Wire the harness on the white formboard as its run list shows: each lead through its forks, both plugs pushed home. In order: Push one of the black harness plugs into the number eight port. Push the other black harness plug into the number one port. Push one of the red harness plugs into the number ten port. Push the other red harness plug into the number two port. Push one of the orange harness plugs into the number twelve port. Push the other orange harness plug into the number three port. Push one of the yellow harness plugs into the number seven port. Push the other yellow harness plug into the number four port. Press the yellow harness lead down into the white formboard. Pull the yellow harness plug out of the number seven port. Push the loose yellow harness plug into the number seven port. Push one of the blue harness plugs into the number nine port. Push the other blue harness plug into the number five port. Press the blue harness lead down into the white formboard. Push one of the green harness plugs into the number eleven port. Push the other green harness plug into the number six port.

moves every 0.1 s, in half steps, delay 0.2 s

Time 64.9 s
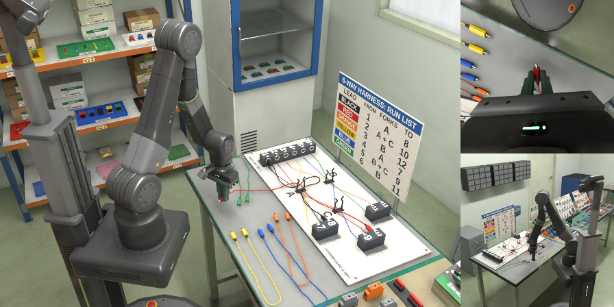C534 R486748553500600499433501574013e460601543

R547494594502586500500
R555496591502586500500
R560494588502584498500
R571494575500584498500
R583496561500586500500
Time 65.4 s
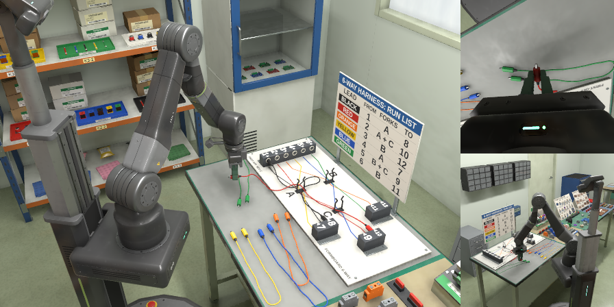C534 R499746579500600500506500600013e462607551

R595498550502586500500
R600498542502584498500
R600498540500582498500
R598498538500576498500
R588502535500558498500
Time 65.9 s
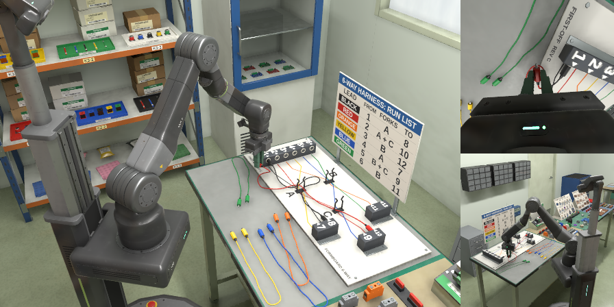C534 R524746593500600500575500566013e475618556

R575506531500538498500
R552516522500520498500
R528526516
R509524507
R500518502
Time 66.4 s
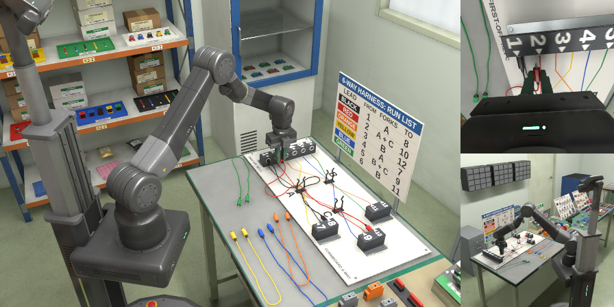C534 R542749600500600499592500539013e484630560

R498508500
hold
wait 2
R496498503
R493496509502500500500
R492498513
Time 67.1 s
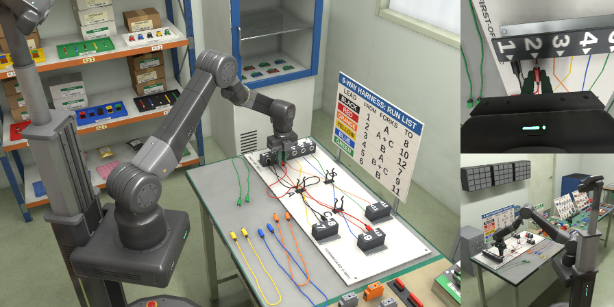C534 R542752601500600500592500539013e485632561

R492498517
R490498519
R490498517
R490498519
R490498519502500502500
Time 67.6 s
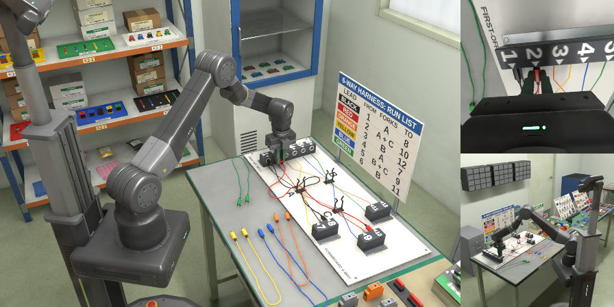C534 R541752605500600500592500539013e484633563

hold
hold
R498498502
R500498496
R501498494
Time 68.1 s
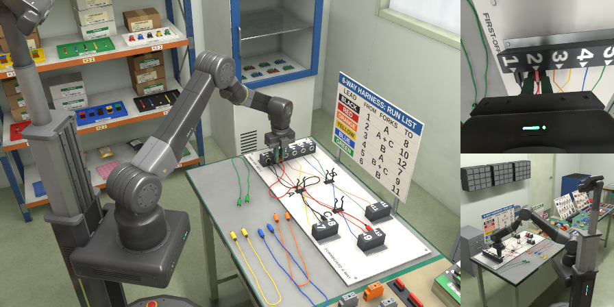C534 R540752606499600499592501539013e484633564

R498498496
hold
hold
R498498498500500500513
hold
hold
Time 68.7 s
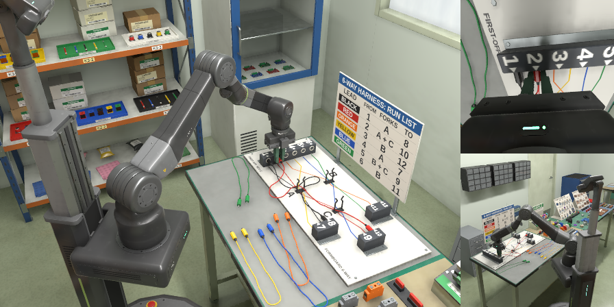C534 R540752606499600500592500539013e484633563

hold
hold
hold
R498482498
R498462496
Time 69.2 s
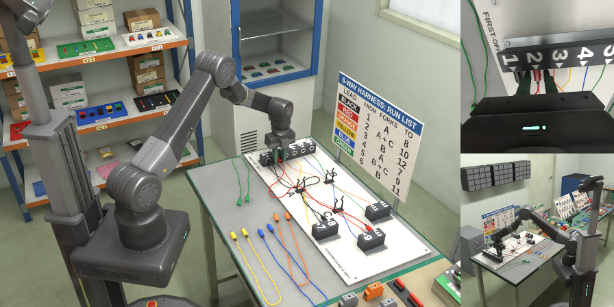C534 R540752606499600500592501539026e484633563

R499440490500494498500
R500430480500486500500
R500442464500466500500
R500464448500446500500
R500484434500428500500
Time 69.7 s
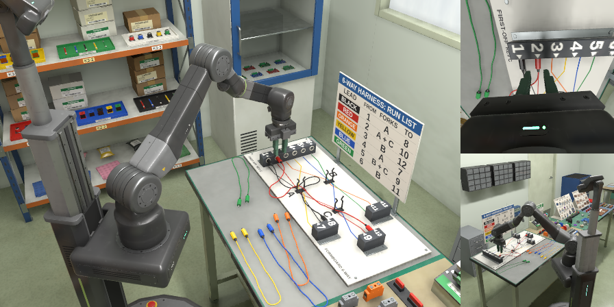C534 R541738601500600500586500550026e481624557

R499494425500420500500
R500500421500416500500
R500500421500414500500
R499500423498414500500
R499500423498416500500
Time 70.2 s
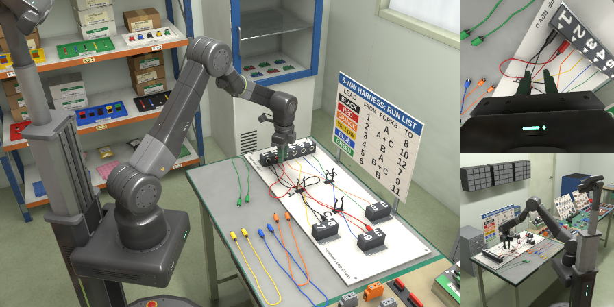C534 R541737582500600501531499595026e481616547

R499500423500416500500
R500502421500414500500
R500500421498414500500
R499500423498414500500
R497500423500414500500
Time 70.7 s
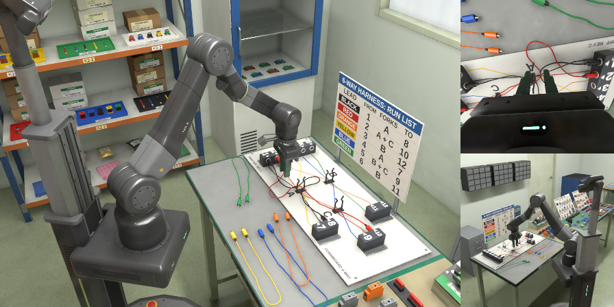C534 R541737561500600500453500589026e483610537

R499500423500414500500
R500500421498416500500
R499502423498416500500
R499506425500422500500
R499516427500432500500
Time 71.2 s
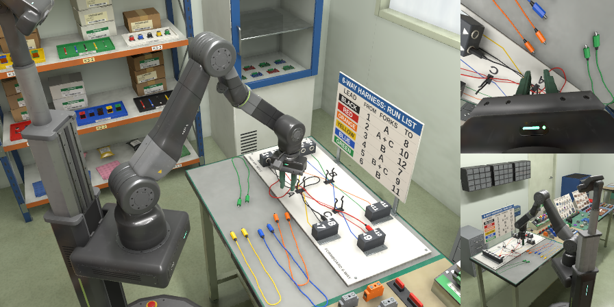C534 R542738541500600500404500529026e485607527

R498532433500454500500
R499544445500474500500
R499542462
R499530474
R497514488
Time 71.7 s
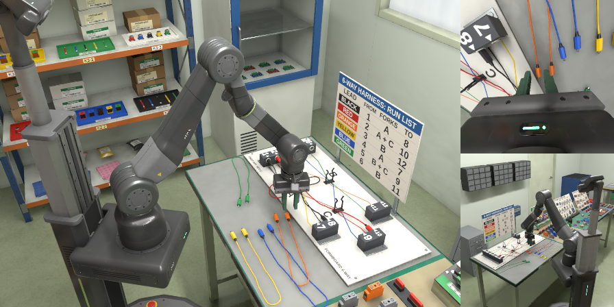C534 R542747525500600500400500492026e492610521

hold
hold
R498498498
R498500498500498500493
R498512498500496500500
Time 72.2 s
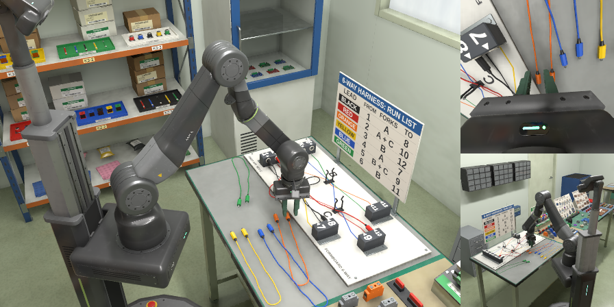C534 R542749524500600500400500492026e493611521

R498528500500494498488
R498542500500494498500
R498546500500494500500
R498540500
R498528498
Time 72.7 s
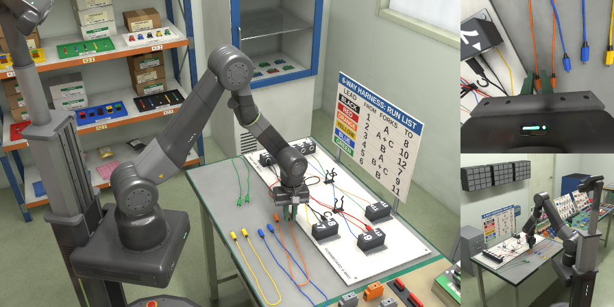C534 R542757524500600500401500487014e498617523

R498512498
hold
R498498500
R498498500500500500486
hold
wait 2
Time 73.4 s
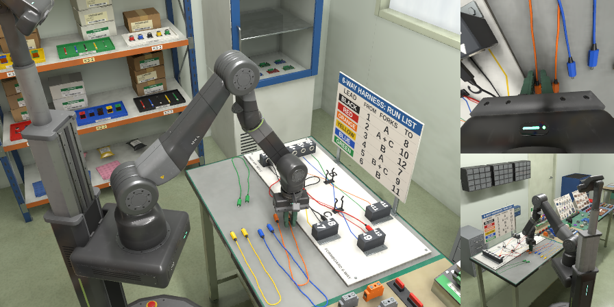C534 R542761524500600500401500487014e500619524

hold
hold
hold
hold
hold
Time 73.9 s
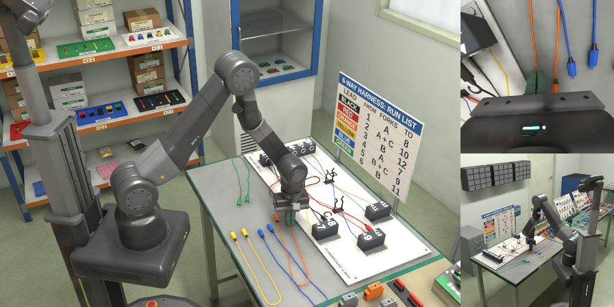C534 R542761524500600500401500487002e500619524

R497496492500498498500
R496492481500496498500
R493492471500494500500
R494496463500494500500
R494498465500494500500
R495500473500496500518
R495500487
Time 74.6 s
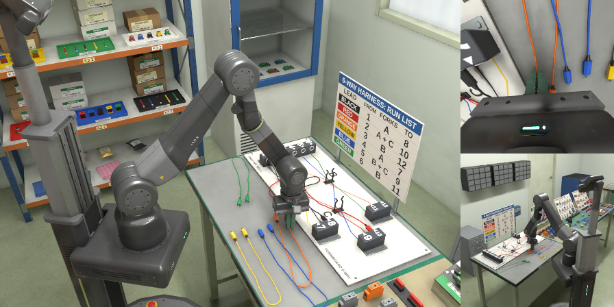C534 R541760517500600500402500483002e501618520

hold
R498498498
hold
hold
hold
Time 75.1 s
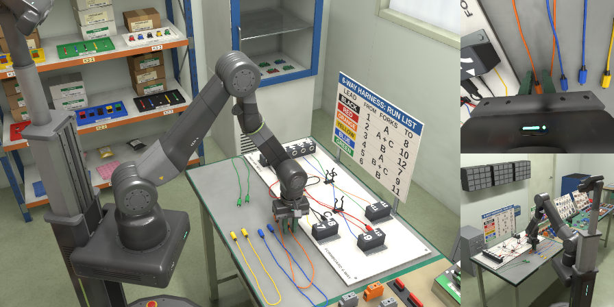C534 R541760515500600500402500481020e501618519

R498486504500500500506
R497472512500500500512
R495460526500502500500
R494460535500506500500
R494468535500508500500
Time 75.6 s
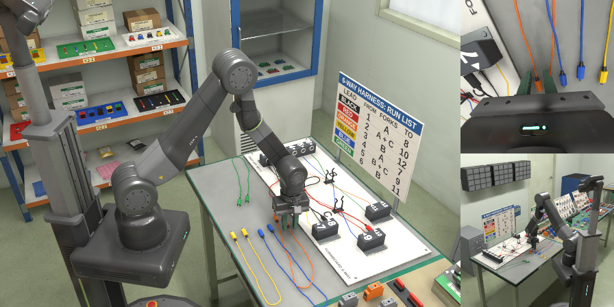C534 R540755518500600500402500482032e497614520

R494480530500506500500
R496490518500504500500
hold
hold
hold
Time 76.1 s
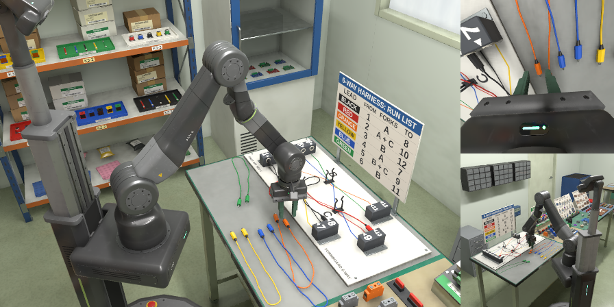C534 R540751524500600499401500487032e493612522

R496508498500488500495
R496520498500476500492
R496532498502476500500
R496538498502482500500
R496534498500490498500
R496524500500496498500
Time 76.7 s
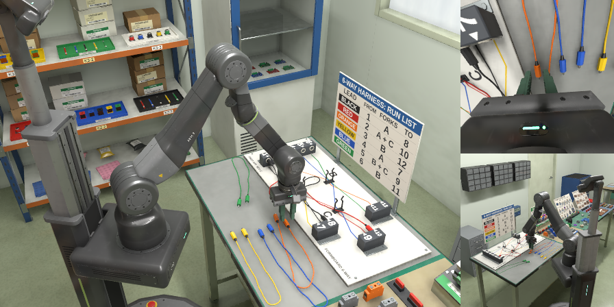C534 R539756524500600500404500473024e497616524

R496510500
R498502498
hold
R498498500500500500476
R498498500
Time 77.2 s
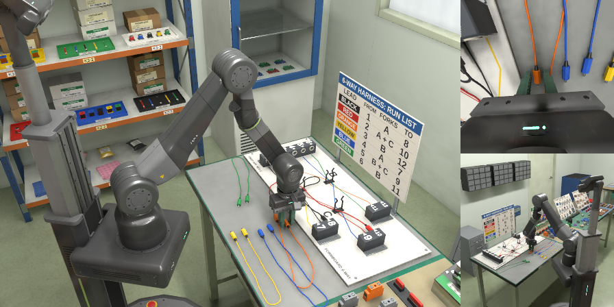C534 R539761524500600500405500469024e499618525

hold
hold
hold
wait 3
R498480498
R498456498500502500500
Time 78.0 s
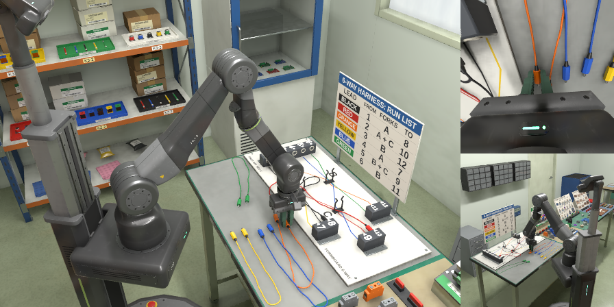C534 R539761524500600500405500469013e499618525

R497422490500510500500
R496396479500522500500
R497384461500544498500
R497384445500562498500
R496384435502572500500
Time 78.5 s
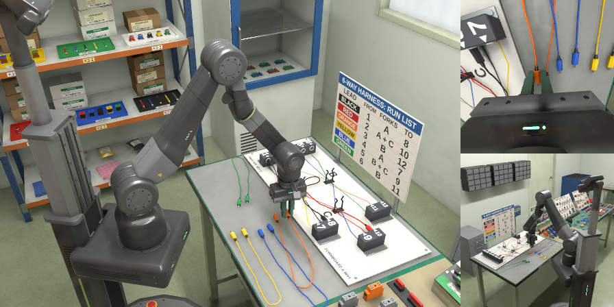C534 R539742521501600500402501481013e486604517

R494384431502576500500
R494384431500576500500
R494386431500576500500
R496386433502578500500
R496384433502578498500
